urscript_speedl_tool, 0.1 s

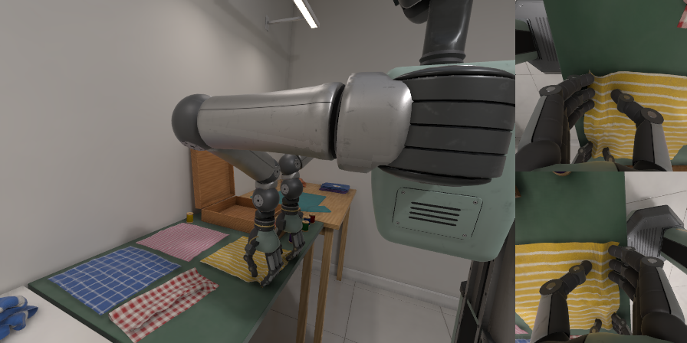R 124 419 825, 0 100 0, 84 0 -54, 25, tips 0 -23 145, 23 19 146, 0 19 146, -23 17 146. L 35 419 678, 1 100 0, -85 1 53, 23, tips 0 24 145, 23 -19 147, 0 -17 146, -23 -17 146. Base. Camera 437, 1 16 99, 100 -5 0

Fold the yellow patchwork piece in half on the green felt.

speedl(in_tool([0.000, 0.000, 0.000, 0.00, 0.00, 0.00]), a=5) # right
rq_move(241) # right
set_thumb([0.000, 0.022, 0.002]) # right
set_index([0.000, -0.009, 0.000]) # right
set_middle([0.000, -0.009, 0.000]) # right
set_ring([0.000, -0.011, 0.000]) # right
speedl(in_tool([0.000, 0.000, 0.000, 0.00, 0.00, 0.00]), a=5) # left
rq_move(246) # left
set_thumb([0.000, -0.012, 0.001]) # left
set_index([0.000, 0.010, 0.000]) # left
set_middle([0.000, 0.011, 0.000]) # left
set_ring([0.000, 0.000, 0.000]) # left
set_base([0.000, 0.000, 0.00])
